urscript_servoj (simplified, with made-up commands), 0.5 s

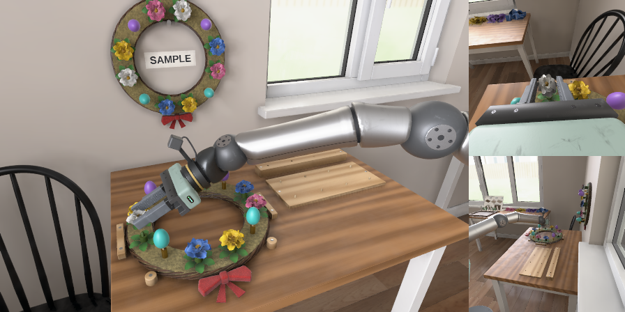R joints -12 70 7 38 60 32 100, 870 324 89, 57 67 -47, 76 -65 0, 39. Torso joints 410. Base. Camera 483 645 454, 42 -79 -45, -88 -47 0
servoj([-0.2056, 1.2286, 0.1146, 0.6699, 1.0541, 0.5606, 1.7415])
rq_move(164)
set_torso([0.410])
set_base([0.000, 0.000, 0.0000])

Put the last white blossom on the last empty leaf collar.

servoj([-0.2010, 1.2469, 0.1297, 0.6678, 1.0631, 0.5460, 1.7140])
rq_move(166)
